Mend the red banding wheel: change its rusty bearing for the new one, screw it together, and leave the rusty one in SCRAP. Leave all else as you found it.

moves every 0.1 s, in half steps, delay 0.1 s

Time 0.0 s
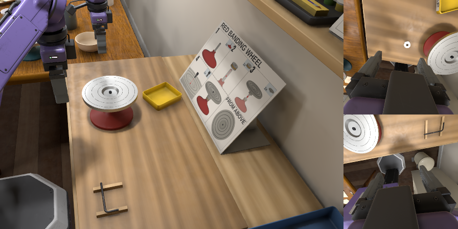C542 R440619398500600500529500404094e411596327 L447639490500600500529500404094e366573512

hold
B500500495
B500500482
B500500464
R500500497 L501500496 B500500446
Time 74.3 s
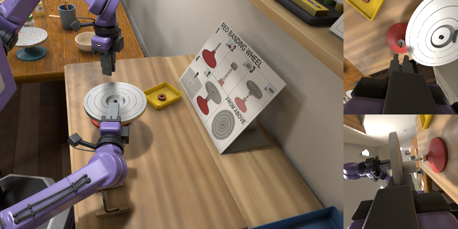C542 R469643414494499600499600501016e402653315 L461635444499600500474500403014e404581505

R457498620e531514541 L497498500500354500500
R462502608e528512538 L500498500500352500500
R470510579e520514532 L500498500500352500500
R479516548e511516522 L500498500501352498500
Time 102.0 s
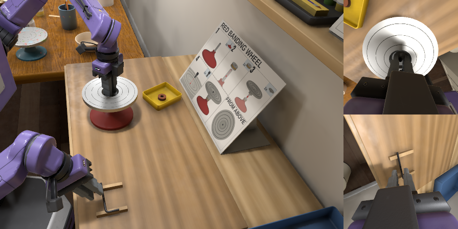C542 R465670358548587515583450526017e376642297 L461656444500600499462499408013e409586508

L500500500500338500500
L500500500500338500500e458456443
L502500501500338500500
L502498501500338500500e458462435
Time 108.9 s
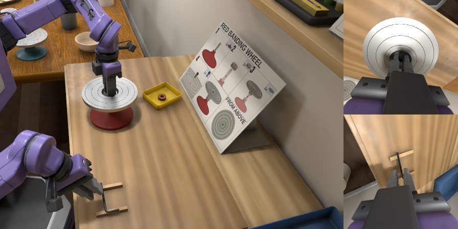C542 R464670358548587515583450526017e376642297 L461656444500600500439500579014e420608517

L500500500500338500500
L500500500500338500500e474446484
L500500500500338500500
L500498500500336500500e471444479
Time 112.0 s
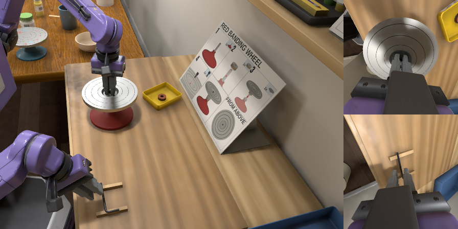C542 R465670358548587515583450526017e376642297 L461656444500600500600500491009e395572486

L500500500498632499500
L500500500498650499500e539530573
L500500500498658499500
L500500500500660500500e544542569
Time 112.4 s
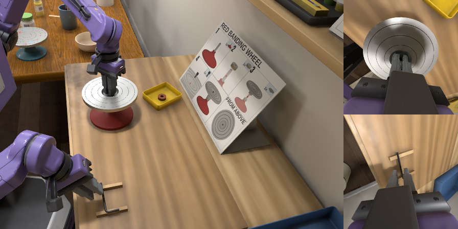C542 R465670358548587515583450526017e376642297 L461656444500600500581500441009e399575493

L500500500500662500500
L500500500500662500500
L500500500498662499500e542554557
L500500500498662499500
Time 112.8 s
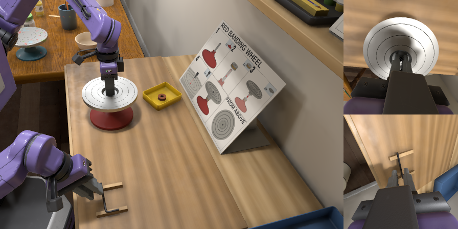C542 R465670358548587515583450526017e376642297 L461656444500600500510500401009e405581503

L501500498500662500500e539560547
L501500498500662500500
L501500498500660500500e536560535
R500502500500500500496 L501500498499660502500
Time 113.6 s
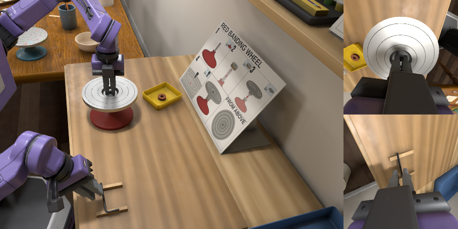C542 R465672358547587515583450526013e377643297 L461656444500600500400500500009e416598514

R522542505 L498500499500662500500
R517532504 L498500499500662500500
L498500499500662500500e524560509
R504508501501500498487 L498500499500662500500
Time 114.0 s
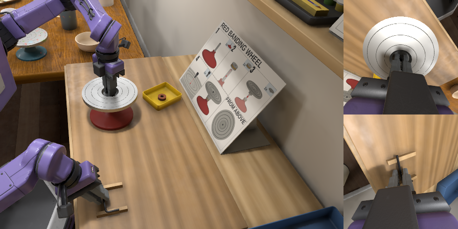C542 R469678359547587515583450526013e379645298 L461656444500600500433500574009e420606517

L498500499499662502500
L498500499499662502500e520564504
L498500499500662500500
L498500499500662500500
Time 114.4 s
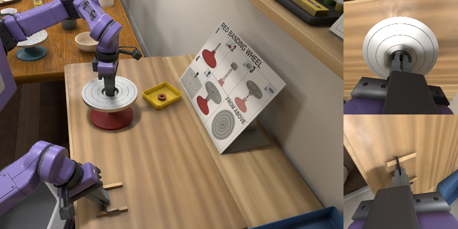C542 R469679359548586516582450526004e379645298 L461656444500600500510500599009e423614517

R499488502 L500500500500662500500e518560491
R499472504500502503500 L500500500500662500500
R499454517505508509500 L500500500500662500500
R498444532510516516500 L500500500498654499510e514562486
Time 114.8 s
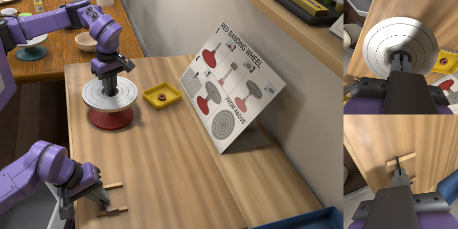C542 R469678359548586516582450526004e379645298 L461656444500600500581500559009e426623516

R498444547517524524500 L500500500498616499505
R497446557522530530500 L500498500
R498450563524532534500 L500488500
R498448566525534536500 L497470500
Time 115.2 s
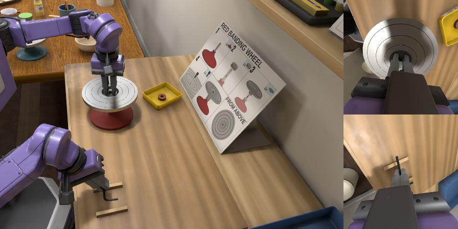C542 R469670365541590518589457514004e386643301 L461656444501600499600499496014e427631515

R499450568524534537500 L488446511
R497448570527536537500 L474428523500500500540
R497448570527536537500e557470544 L454422545500500500540
R497448570527536537500e553472543 L433424564500500500540
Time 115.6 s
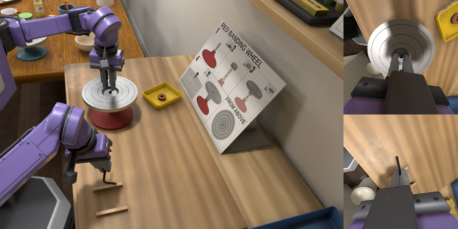C542 R469662374527593523596474493004e396639307 L460650445501600499600499492019e427627515

R497446570525534536500 L415430580502500501510
R499446571525534536500 L408434585
R499448571525534536500 L414444577500500503500
R499446571527536537500 L431456563500492503500
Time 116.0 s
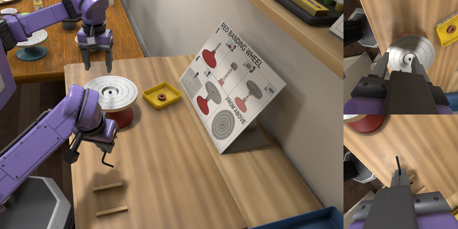C542 R469656384516594531597492475004e404634314 L452640453501600499600499491060e419617526

R500446570527536537500 L456472539500456503500
R500448570527536537500e530476540 L475486521500412503500e464466522
R502452571525536536500e527482540 L489494507500374503500e467460512
R502460574525536536500e525490539 L497498503499354502500e469460506
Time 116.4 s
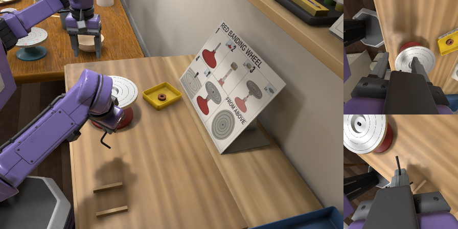C542 R469647396504590543588517456004e409629320 L441633463501600499600500507060e411612534

R502472577525536536500 L499498502500346500500
R503484582527536537500 L499498502500344500500
R503494582527536537500 L500500500500344500500
R505498583528536535500 L500500500500344500500e467454499
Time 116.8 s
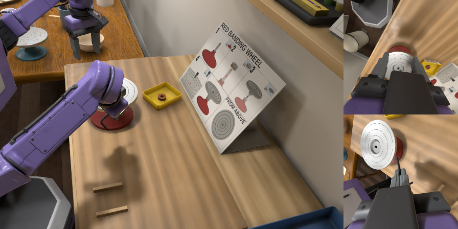C542 R469642407496584554574539445004e413627325 L441633463500600500567500574060e407605535

R505500583528536535500e517518524 L500500500500344500500
R505500586528536535500e519522528 L500500500500344500500
R506500585527536537500e517524527 L500498500500344500500
R506500585525534536500e514520524 L500498500500344500500
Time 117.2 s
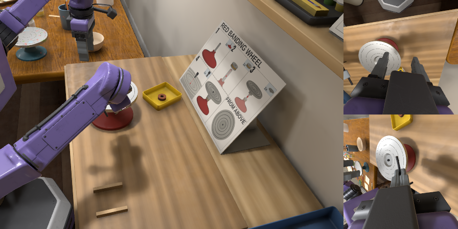C542 R470641419493574567553559440004e416629329 L441633463500600500493500600060e402598535

R507498583525536536500e514520524 L500498500500344500500
R507498583526536534500e514522524 L500500500500344500500
R507500583528536535500 L500500500500344500500
R509500582526534534500 L500498500500344500500
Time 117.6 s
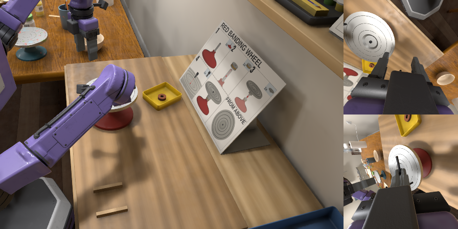C542 R471641430492565576533573440004e418632334 L441633463500600500430500571060e396591533

R507506570523530532500 L500498500500344500500e464460481
R505512558518526525500 L500498500500344500500e473470486
R504520537513518516500 L499500502500344500500e487486494
R502522520 L502500501500352500500e493492497
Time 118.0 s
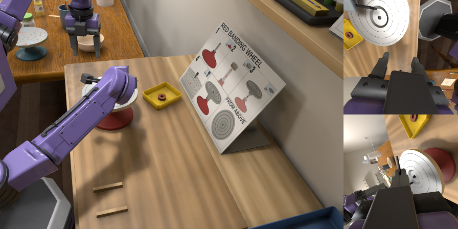C542 R472642443496553585507585448004e420635337 L441633463500600500401500488060e390585530

L500500500500388500500
R500510503 L500500500500432500500
hold
hold
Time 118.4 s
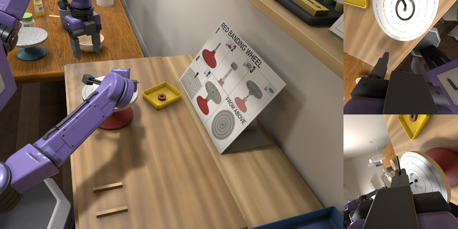C542 R473645446498550587501587450004e420637337 L441633463500600500428500430060e389583529

hold
hold
R497502497499500502500
R497504497
R497508497
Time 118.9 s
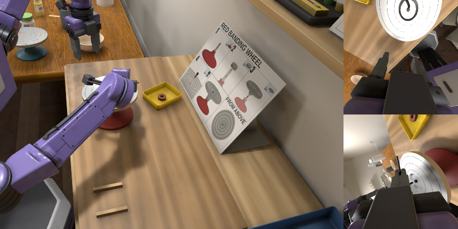C542 R473645446498550587502587450004e420637337 L441633463500600500431500427060e389583529

R498510499
R498512499
R498512499
R500512500
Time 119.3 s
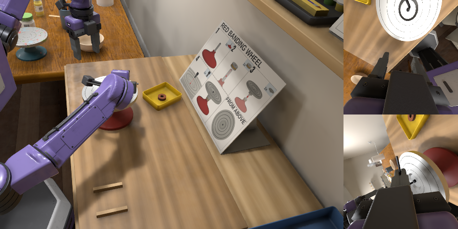C542 R472646446498550587501587450004e419637336 L441633463500600500431500427060e389583529

R500512500500504500500
R501508496500514500500
R500508490500526500500e484494466
R500502484500534500500e481484456
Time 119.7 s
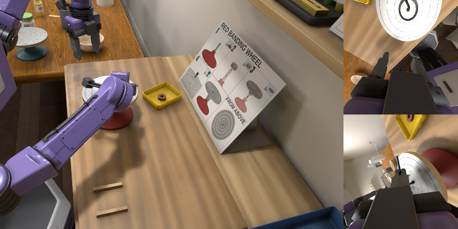C542 R472648446499550587501587450004e419638336 L441633463500600500431500427060e389583529

R501502483500540500500e478478457
R498502483497540500500e476464457
R498502483497542500500e474458459
R497502482499542502500
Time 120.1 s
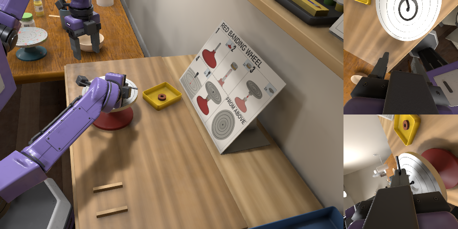C542 R473648444516550585491587451004e416635329 L441633463500600500431500427060e389583529

R497502482499542502500
R494502482499542502500
R494502482499540502500
R494500488499530502500
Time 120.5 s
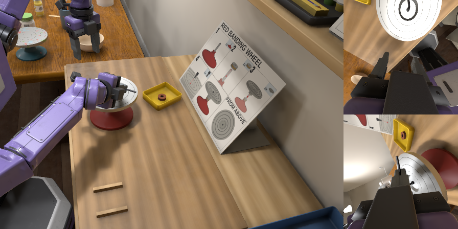C542 R472648441534550580481587454004e412627325 L441633463500600500431500427060e389583529

R495500491500518503500
hold
R498500496500504503500
R497500497
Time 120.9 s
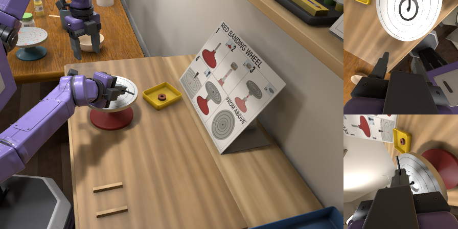C542 R472648440544550575475587457004e410622323 L441633463500600500431500427060e389583529

hold
hold
hold
R499500502500492500500 L498498499500500500534
R501500506500482500500
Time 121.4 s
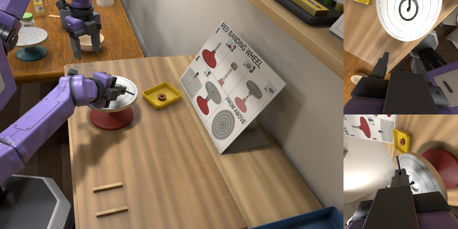C542 R472648440544550574475587457004e410622323 L441633463500600500431500427060e389583529

R501500508500474500500
R501498511500470500500
R501496508500476503500
R501492506502486504500 L500500500
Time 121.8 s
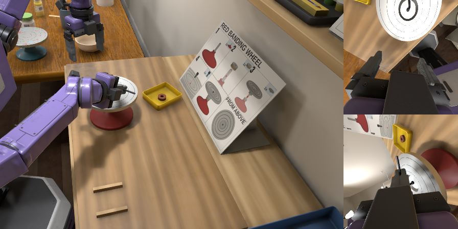C542 R472648441536550578479586454004e412625324 L441633463500600500431500427094e389583529

R500482503500494503500
R500472500500496500500e503500505
R498462490495494493500
R498464477490488487500
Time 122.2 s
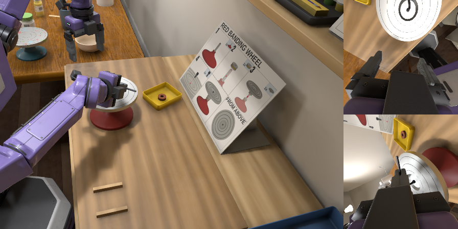C542 R472646441531551581481586453004e413626325 L441633463500600500431500427094e389583529

R496472461482478481500
R494482447478472477500
R493492438472466475500
R494498434470464473500e486510479
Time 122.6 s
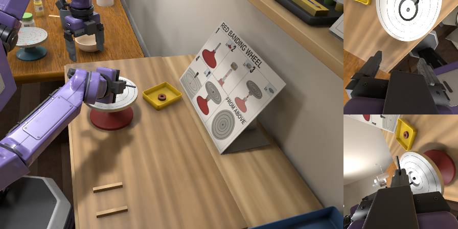C542 R472642437528554580492584446004e411626324 L441633463500600500431500427094e389583529

R493500432470462473500
R494500431470462473500
R494500431470462473500
R495500429469462472500
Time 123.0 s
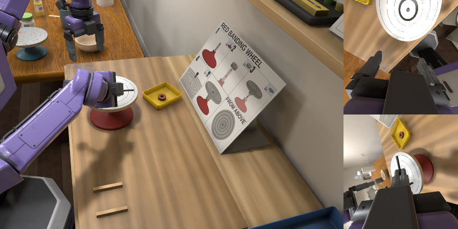C542 R471641427522562575514574435004e409627321 L441633463500600500431500427094e389583529

R494498431470462470500
R494498431470462470500e489494488
R495498429470464470500e489496488
R495498429470464473500e489498488
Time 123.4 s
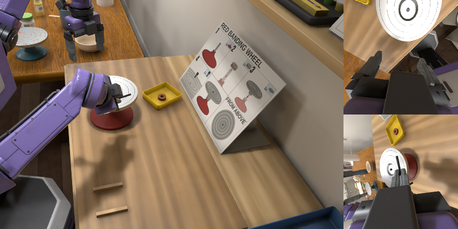C542 R470641417517570569538560429004e407626318 L441633463500600500431500427094e389583529

R498500429469464472500
R497502431470462473500
R497510433469462472500
R496518435469462472500
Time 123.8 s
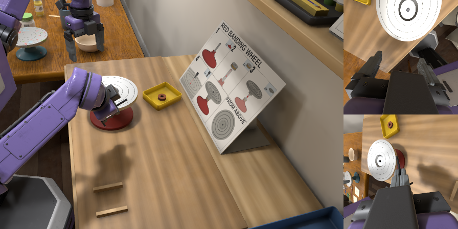C542 R469641406516578561559542431004e405625316 L441633463500600500431500427094e389583529

R498530436469464472500
R498538439470464473500
R498544439470464473500e484518482
R499546440470464473500
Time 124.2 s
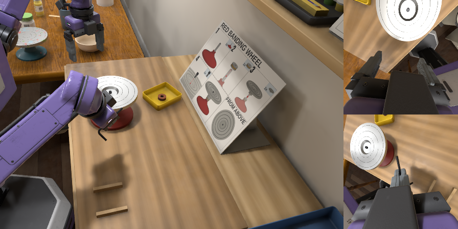C542 R469645397517584551576522439004e402625313 L441633463500600500431500427094e389583529

R499546440470462470500
R501544442470462470500
R499544440470462470500
R499546440470464473500
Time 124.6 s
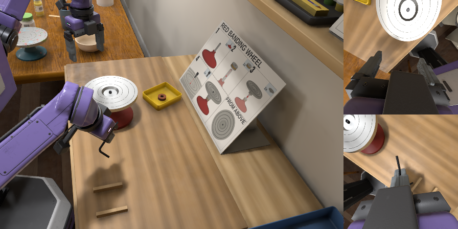C542 R469652388521589541588501453004e399628310 L441633463500600500431500427094e389583529

R499546440470464473500
R500544443470464473500
R500544443469464472500
R500542443470464470500e465526474
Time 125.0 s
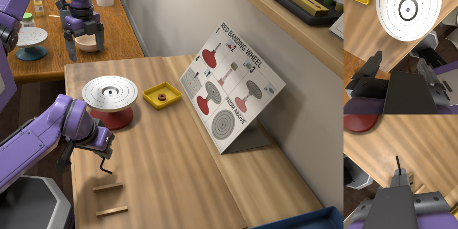C542 R469658379527591532594482472004e395631306 L441633463500600500431500427094e389583529

R500544443469464472500e463530473
R501542442470464470500
R501544442470464473500
R503544443470464473500
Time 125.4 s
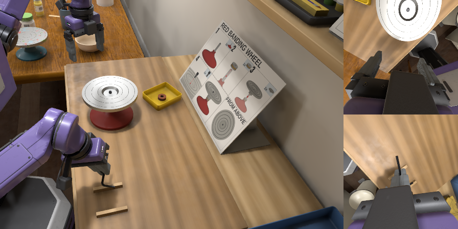C542 R469665370535591523594465494004e389635303 L441633463500600500431500427094e389583529

R502542447472464475500
R501542452473468476500
R501542464479476481500
R500542477487484487500
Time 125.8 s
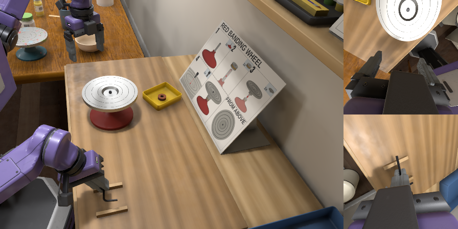C542 R469671362543588517587454517004e382638299 L441633463500600500431500427094e389583529

R500538487
R499532494497496497511
R500520497
R500510500500500500500
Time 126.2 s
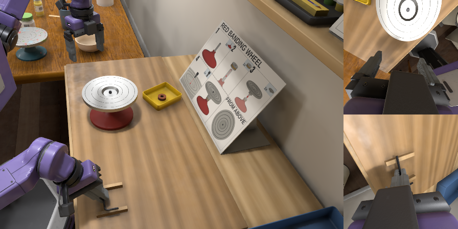C542 R469677359547587515583451526006e379639298 L441633463500600500431500427094e389583529

R500504500
R498500499
R494488498
R485472496
